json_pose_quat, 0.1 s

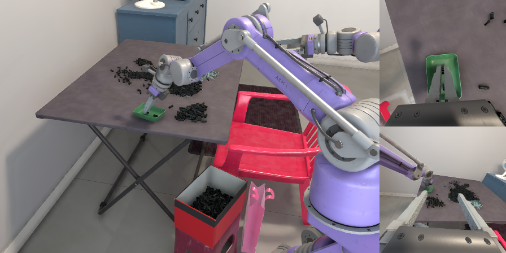R 455 -109 964, 78 58 -24, 61 -78 10, 80. L 735 233 684, 41 23 -88, 48 -88 0, 6. Camera -298 734 1328, 70 -48 -53, -55 -83 3
{"right": {"position": [0.455, -0.109, 0.964], "rotation": [0.162, -0.735, -0.285, -0.593], "gripper": 0.080}, "left": {"position": [0.735, 0.233, 0.684], "rotation": [0.062, -0.940, -0.239, -0.235], "gripper": 0.006}}

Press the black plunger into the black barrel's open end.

{"right": {"position": [0.455, -0.095, 0.951], "rotation": [0.171, -0.750, -0.293, -0.568], "gripper": 0.043}, "left": {"position": [0.731, 0.230, 0.699], "rotation": [0.060, -0.940, -0.242, -0.232], "gripper": 0.007}}
